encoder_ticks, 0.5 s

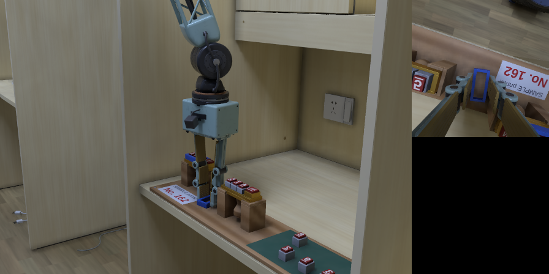R joints 20 52 107 0 21 -31, 733 -261 788, 0 0 -100, -19 98 0, 34. Torso joints 159. Camera 81 -1208 1258, 54 80 -27, 83 -56 0
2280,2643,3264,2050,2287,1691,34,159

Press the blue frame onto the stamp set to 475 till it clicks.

2284,2587,3264,2051,2343,1652,20,160
